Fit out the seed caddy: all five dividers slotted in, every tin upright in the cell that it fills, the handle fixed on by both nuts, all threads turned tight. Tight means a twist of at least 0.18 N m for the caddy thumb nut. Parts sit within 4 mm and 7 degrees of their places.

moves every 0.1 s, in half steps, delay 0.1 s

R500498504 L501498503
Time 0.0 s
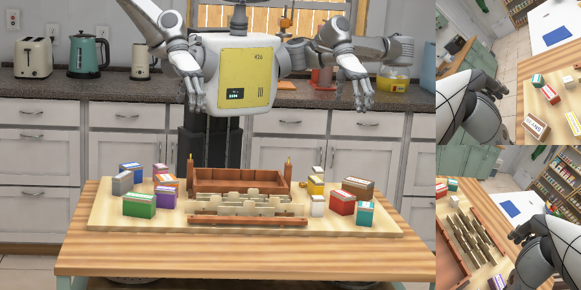C516 R486606726500600500548500412104t509490633i525612635m507613635r489613631e414523806 L603607752500600500452500588104t509510633i525388635m506387635r489387631e657576832

hold
Lr499511501
Lr499545493
Li501500500r500563468
Lr501554444
Lr502525449
hold
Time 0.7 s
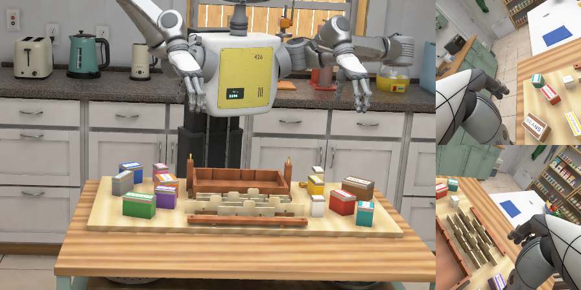C516 R486607726500600500548500412104t509490633i525612635m507613635r489613631e414523806 L603607752500600500452500588104t509510633i526388635m506387635r488451600e656576832

hold
Lr500500498
hold
Rr500489501
Rr499455493
Ri501500500r499437468
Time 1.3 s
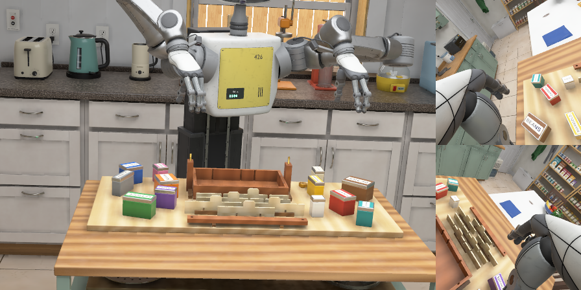C516 R486607726500600500548500412104t509490633i525612635m507613635r489606632e414523806 L603607752500600500452500588104t509510633i526388635m506387635r489456572e656576832

Rr500446443
Rr501475449
Rr501495472
hold
Rr501500498
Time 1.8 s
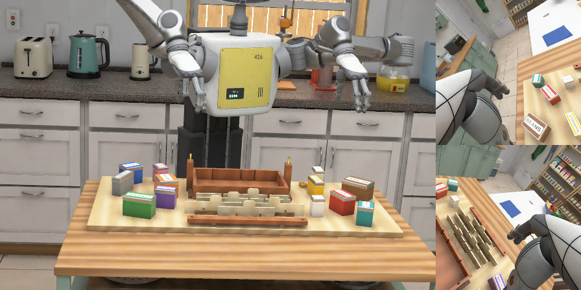C516 R486607726500600500548500412104t509490633i526612635m507613635r489543573e414523806 L603607752500600500452500588104t509510633i526388635m506387635r489456572e656576832

R501494503 L500494504
R501482503r500500499e501486494 L500484504e500486500
R501466503e501468494 L501468503e500470500
R500452504e503456495 L501454503e499458497
R500444504e501454498 L500444504e499454497
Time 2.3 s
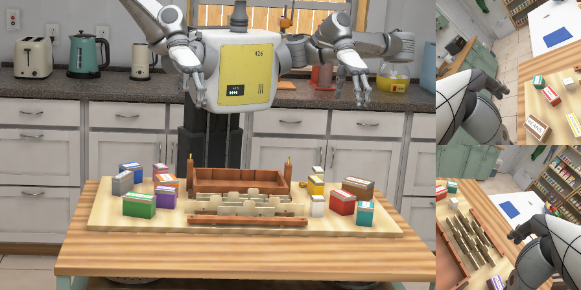C516 R487602726500600500548500412104t509490633i526612635m507613635r489543571e414520806 L603602751500600500452500588104t509510633i526388635m506387635r489456572e656572832

R500444504e501456498 L500446504e498454499
R499450502e500458496 L501452503e500456500
R499454502e501458494 L501456503e500458500
R501456503e502458492 L501456503e501460498
R500456504e501456494 L500456504e501460498
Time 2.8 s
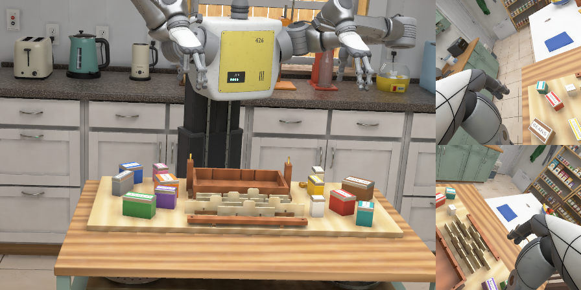C516 R486590726500600500548500412104t509490633i526612635m507613635r489543571e414508807 L603590752500600500452500588104t509510633i526388635m506387635r489456572e656560832

R500454504e503456495 L500454504e500458500
R500454504e503458495 L500456504e500458500
R500460504e502460492 L501462503e501462498
R501472503e501464487 L501474503e501472498
R501488503 L501488503
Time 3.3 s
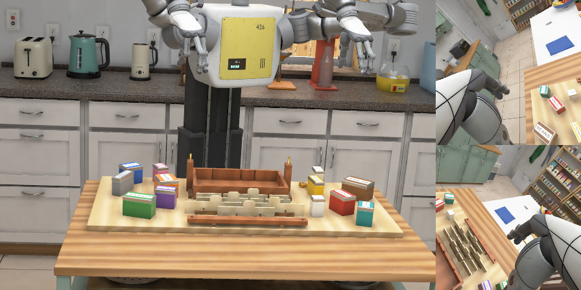C516 R486578726500600500548500412104t509490633i526612635m507613635r489543571e414497807 L603579752500600500452500588104t509510633i526388635m506387635r489456572e656549832

hold
hold
hold
hold
B500500498
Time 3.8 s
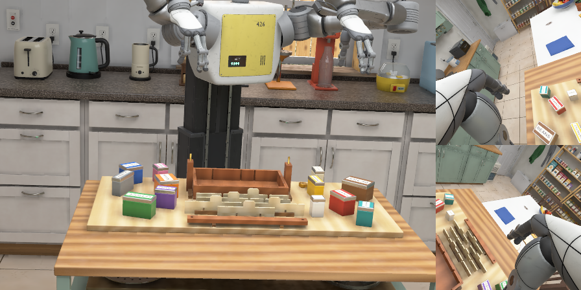C516 R487578725500600500548500412104t509490633i526612635m507613635r489543571e414494806 L603578752500600500452500588104t509510633i526388635m506387635r489456572e657547832

B499498489
B497495473
B494492455
B492490442
B492489435
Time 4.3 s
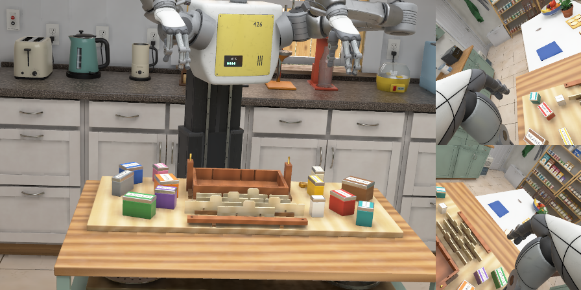C516 R471578729500600500540500408104t509490633i526612635m507613635r489543571e407494814 L589578744499600500460499592104t509510633i526388635m506387635r489456572e651547823

B492489434
B492490439
B494492452
B496495467
B498498485
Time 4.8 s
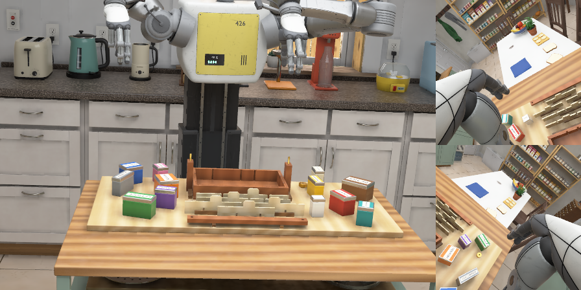C516 R433578743501600500520500402104t509490633i526612635m507613635r489543571e390494840 L552578734500600500480500598104t509510633i526388635m506387635r489456572e629547796

hold
hold
L501498503
hold
hold
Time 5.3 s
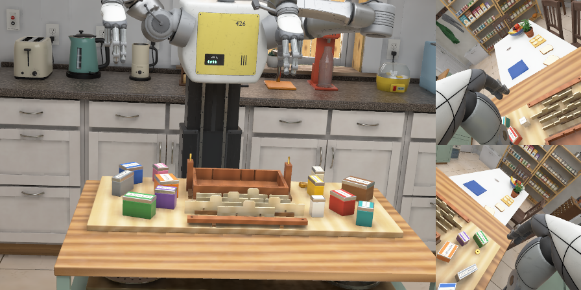C516 R432578744500600500519500402104t509490633i526612635m507613635r489543571e388494843 L551578733500600500481500598104t509510633i526388635m506387635r489456572e627547793

hold
hold
hold
L500504500t501496501i500502501m500502500
L494510495t501493501i500506501m500505500
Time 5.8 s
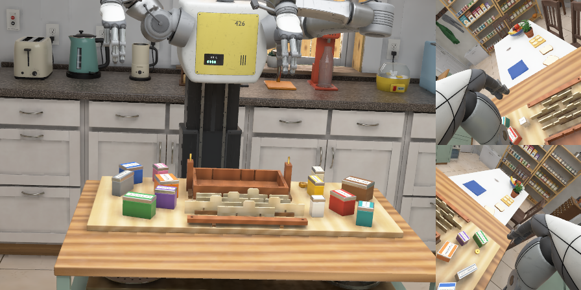C516 R432578744500600500518500402104t509490633i526612635m507613635r489543571e388494843 L550578733500600500481500598104t509510633i526388635m506387635r489456572e626547793

L484520486498502499500t502490500i500509500m500508500
L477530478498504499500t502490500i500508499m500510500
L468544470497504501500t502490500i500505498m500511500
L462552463497504501500t502490500i500505499m500511500
L458560457496506500500t502490500i500507500m500511500
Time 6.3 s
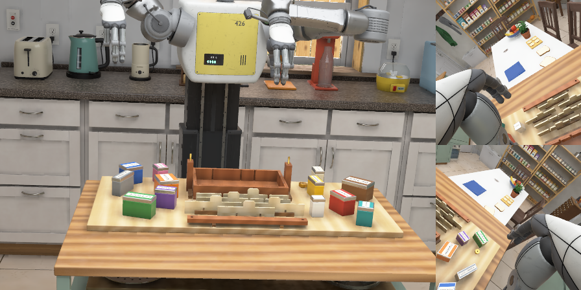C516 R432578744500600500518500402104t509490633i526612635m507613635r489543571e388494843 L544586727500600499484501599079t511495634i526400635m506401635r489456572e622552789

L455564455496506500500t502489500i500510500m500511500
L453566454496506500500t502490500i500511500m500511500
L453566454496506500500t502490500i500511500m500511500
L454566452494506499500t501491500i500511500m500511500e453540478
L456566453493506501500t501492500i500511500m500511500e454540481
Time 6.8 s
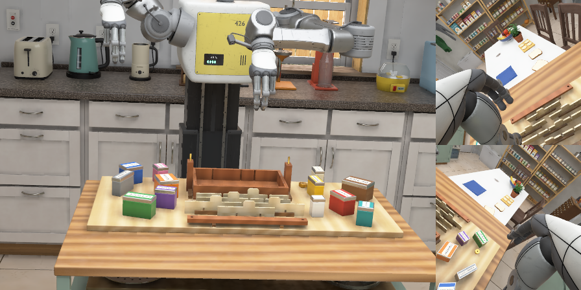C516 R432578744500600500518500402104t509490633i526612635m507613635r489543571e388494843 L532603714501600497489503599047t514480634i526415635m506418635r489456572e610563781

L458566457495506502500t501492500i500511500m500511500e455542484
L464568464496506500500t501491500i500511500m500510500e458544487
L471568471t501491500i500510500m500505500e461540489
L479566479497502501500t500498500i500505500m500504500
L488564488t500498500i500504500
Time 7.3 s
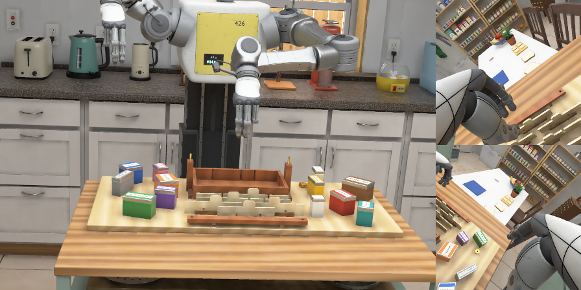C516 R432578744500600500519500402104t509490633i526612635m507613635r489543571e388494843 L522621704501600495494505600019t516467634i526432635m506432635r489456572e599572777

L495566496i500501500r500500499
L500566500497500501500t501492498i499504499m500504498r500500497
L501566503t500499500i500501500m501500500r501500500
L503566503t500497499i500502499m500502499r501500500e492538507
L501564503t500493498i500504499m500503499r500500498e492534507
